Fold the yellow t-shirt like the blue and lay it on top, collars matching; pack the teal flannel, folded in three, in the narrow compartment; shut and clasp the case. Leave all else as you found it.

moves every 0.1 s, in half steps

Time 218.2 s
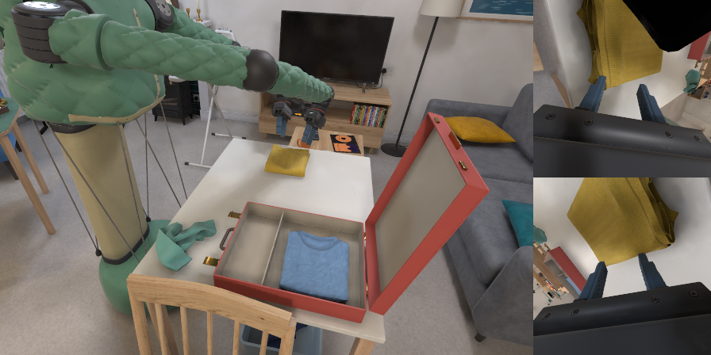C535 R545651525470582451548557566051e491559457 L519651543493578438460441430050e448592679

R492494469511520485500 L509494496511518489500
R492494469511522485500 L512494497511518489500
R493494471511524485500 L512494497511518489500
R493492471511524485500 L514494497512518487500
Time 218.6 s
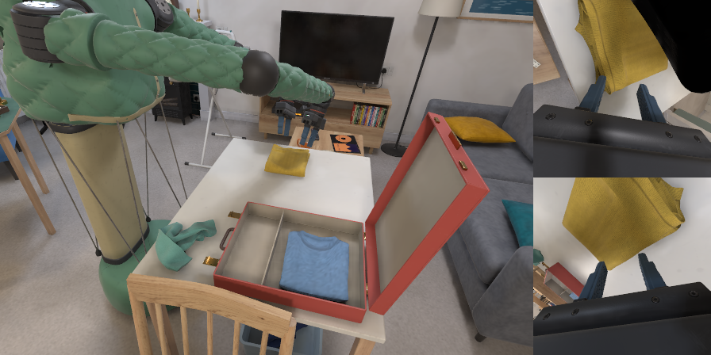C535 R544650518473589463564546561051e491557442 L521651543492583445446450432050e452592675

R491494471513524484500 L513494495512520487500
R491496471513524484500 L513494495514520488500
R491496473510526487500e493504455 L515496494513524488500
R492498475509526490500e495506467 L517498495511530489500
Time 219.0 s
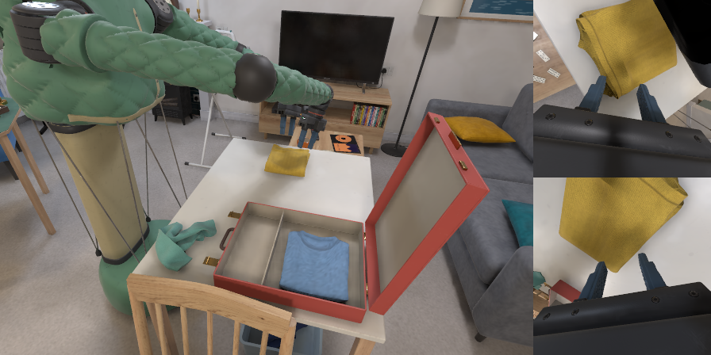C535 R542650513477594475580533551051e489555428 L525650542491588454431461439050e458593671

R492498475508528493500 L517498495510534494500e540508466
R492498475506530493500 L517498493510534494500e543506461
R493500477506530493500 L520498490510536494500e544508459
R493500477507528495500 L520502490512536493500
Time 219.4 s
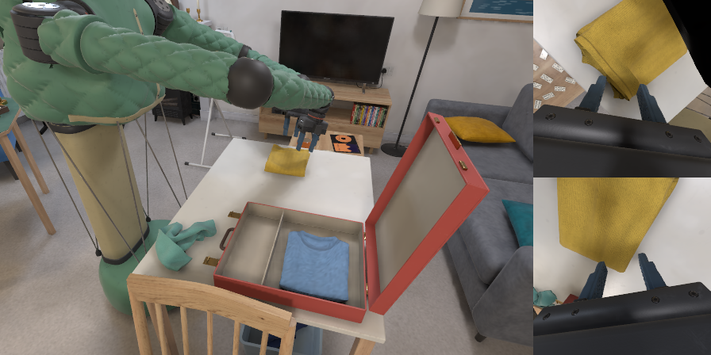C535 R541651508477596484590527534051e487556418 L530651540485592464415469457050e465594665

R491500478507528495500 L521500487512536493500
R493502477507528495500 L520500490510536494500
R492502480507528495500 L519500488510534494500
R493502483505526496500 L522502489510532494500
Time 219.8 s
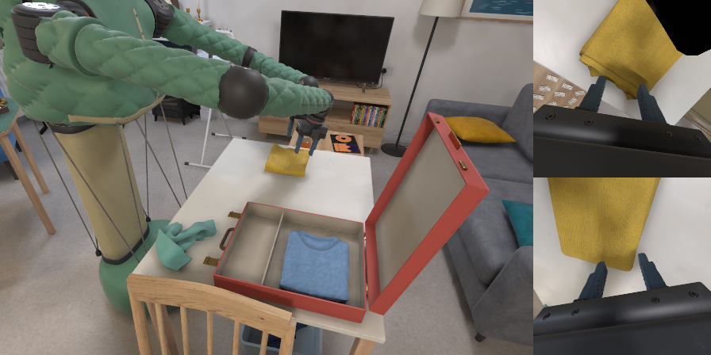C535 R540652504478597493596522515051e484558408 L534652538481595476405476478050e473595657

R493502483505526496500 L523502487509530494500
R492504486505524496500 L521504487509530494500
R494504485505524496500e491512482 L519504488509530494500
R492504486505522496500 L519504488509528494500
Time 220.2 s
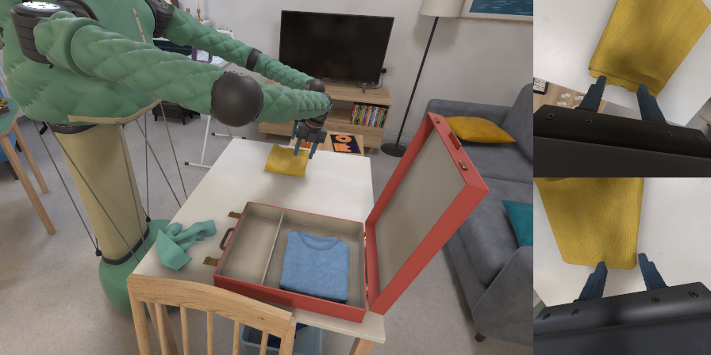C535 R539653501481598500598519499051e481559402 L539653536480597486402480499050e479595650

R493502488505520496500 L519502488509524494500
R494504490505520496500 L518502486509524494500
R496502491505518496500 L516502487507522495500
R496502491505516496500 L515502490505520496500
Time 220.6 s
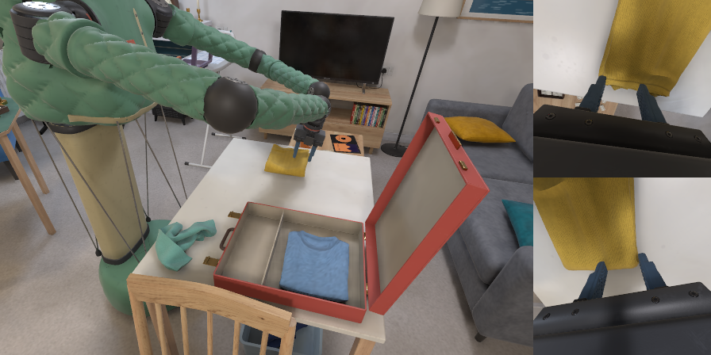C535 R538654499484599506598517485051e478561396 L544654533482598494403483514050e484595643

R494502491503516497500 L513502490505518496500
R494502496503512497500 L511502491505516496500
R497500497502508499500
L501498497502504499500
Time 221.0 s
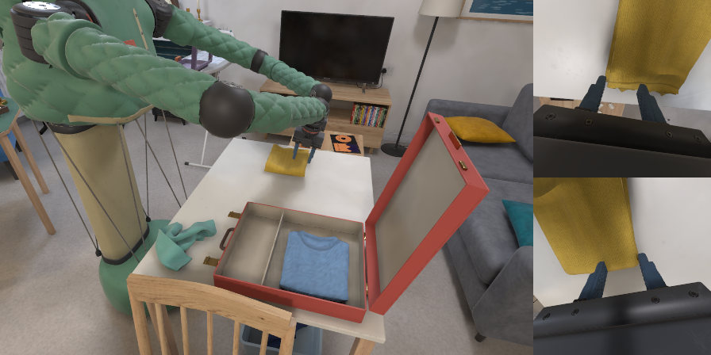C535 R538655498486599508596516478051e477562394 L546655532483599498404484523050e487594640

R497496499500500500500
L497496499
R497500499 L497500499
R497518499e504518516 L496518495
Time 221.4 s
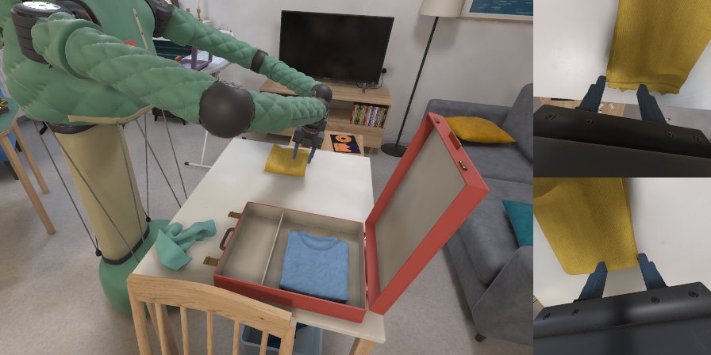C535 R538656498486599508596516478051e477562394 L546656532483599498404484523050e487594640

R498538501e504528520 L497536493
R500544500e505532524 L497542493
R501538502 L498538494
R499530503 L499530496
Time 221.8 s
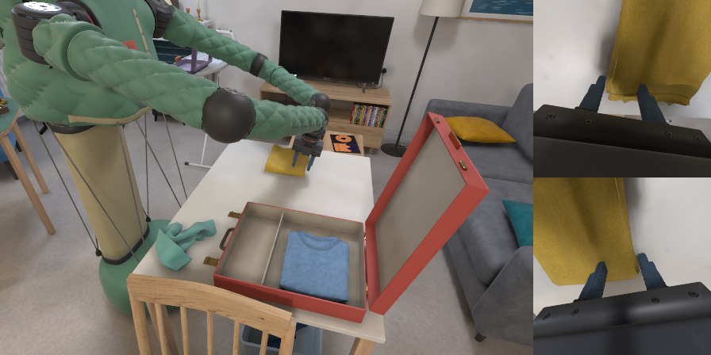C535 R538665498486599508596516478051e477566396 L546665531483599498404484524050e487598638

R496524501 L497524497
R497520499 L496520495
R499514498 L498514494
R500510500 L499508496
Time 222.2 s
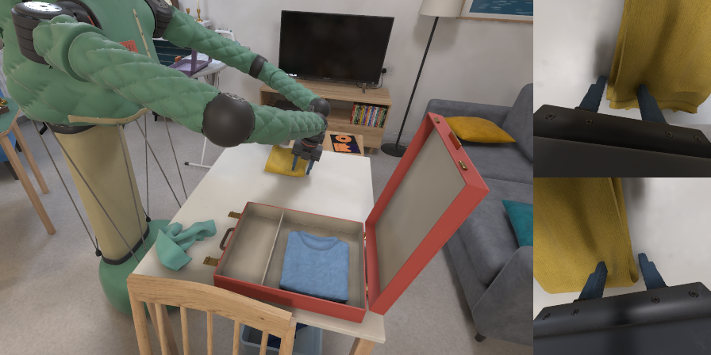C535 R539669498486599508596516478050e477570397 L546669530483599498404484523050e486600636

R498506501 L499504498
L497504499
hold
hold
R492504501500500500492 L491504499501500502492
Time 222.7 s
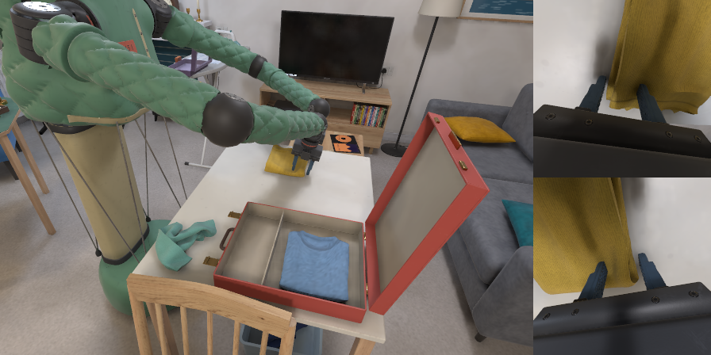C535 R539669498486599508596516478051e477570398 L546669530484599498404485523050e486600636

R486504502501500502500 L486504502
R482504503502500506500 L481504501500500506500
R478504504503500507500 L479504502501500508492e504502490
R480504504503498507492 L479504502501500508500
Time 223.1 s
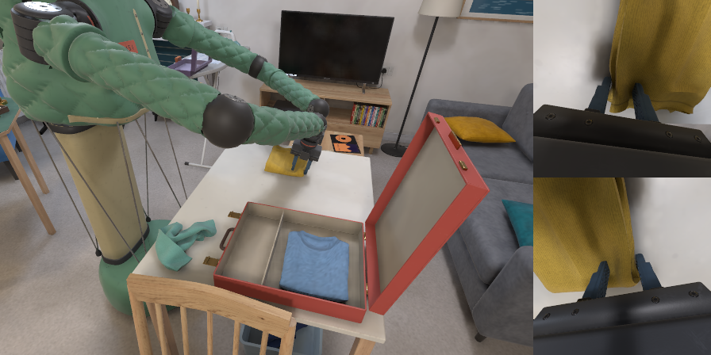C535 R537669499484598509596518478043e477570397 L544669530482598499404482523035e486600637

R482504503503498507500 L482504503503500507492
R487504501502500506492 L486504502503500507500
L492504501502500506492
R493504499501500502492
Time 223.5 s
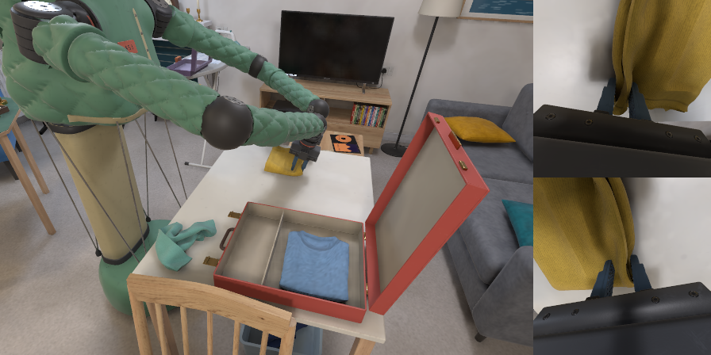C535 R535669500480597510595522479027e477571397 L542670531478598500405479523020e486600637

L494502500501500502492
R497506497500500500492 L496502500
L497504499500500500494
R499508496499500498494
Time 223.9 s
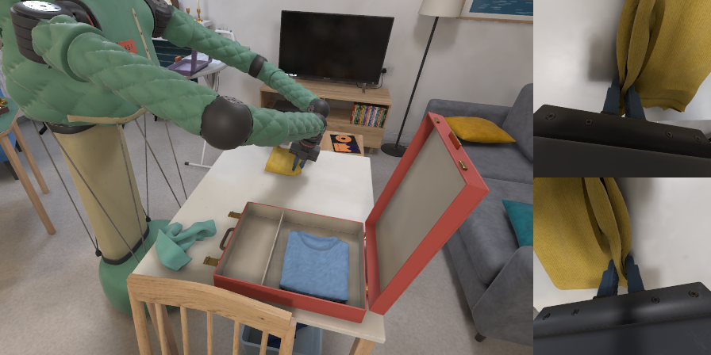C535 R534669500479597510595523479014e476572397 L542669531477597500405478523010e486600636

L497506499500500500496
R497508497499500498496
hold
hold
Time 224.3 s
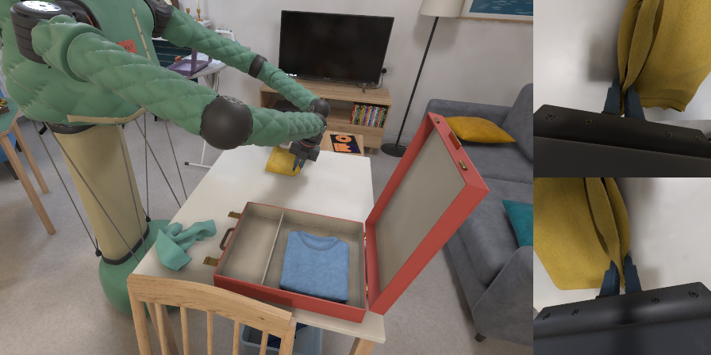C535 R534669500479597510595523479009e476572397 L542669531476597500405477523009e486600636

R499508496 L497504499502500499497
R497504497499500498497 L496500500501500497497
R491494499499500496497 L490492502499500496497
R485482500498500494497e505486502 L486480502498500494497
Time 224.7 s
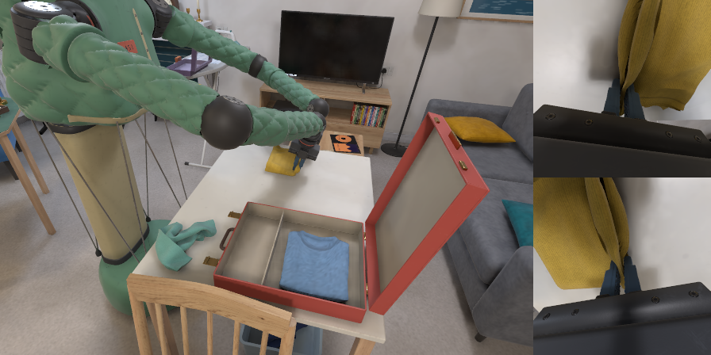C535 R534668500480598510595521479008e476571397 L541668531478597499405478523008e486600637

R481472501498500494497 L482468503500500494497
R477462503500502494497 L478460504500500494500
R475458502499502492500 L475456503499500492497
R475454502497500493500 L475452503499500492500
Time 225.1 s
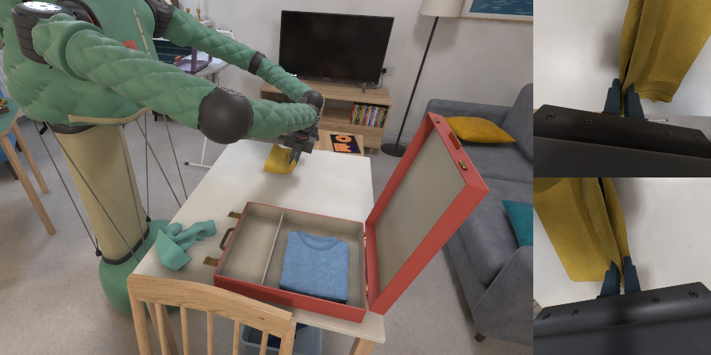C535 R529661501486599509596516478008e476565393 L537661532483599498404484523008e484597642

R474450504496500491500 L474450504498500490500
R470450506498500490500 L470452506498500490500
R464450506497500488500e501468491 L464450508497498488500
R465450505497502486500e501466493 L464448506497498486500
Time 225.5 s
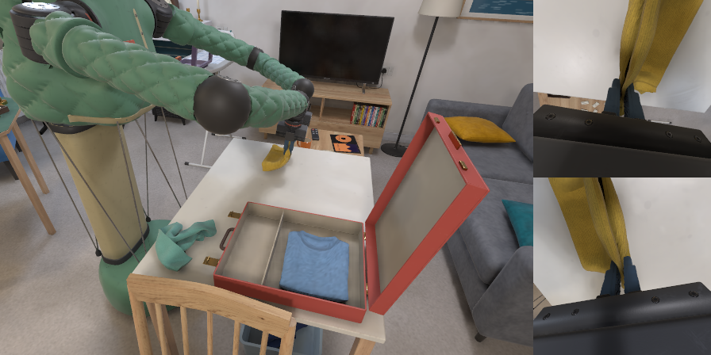C535 R523650502494600507597507478008e475558390 L530650534491600496403492523008e481593649

R468446506497502486500e503464497 L468446506497500486500
R475448503497500488500 L477448503497500486500
R487450499497500488500 L488450498497498488500
R497450493497500488500 L497450493497498488500
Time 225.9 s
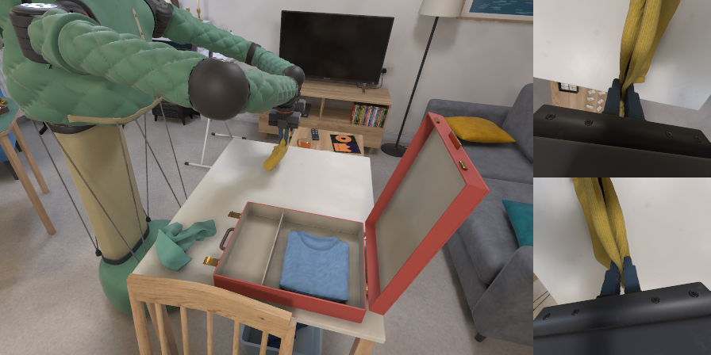C535 R519640503504600504597497477008e475550387 L527639534501600494403503522008e479589654

R501452487497500488500 L499452487497500488500
R502454484498502490500 L502454484498500490500
R503456481498502490500 L503456481498500490500
R506462483496500491500 L506460483498500490500e516488487
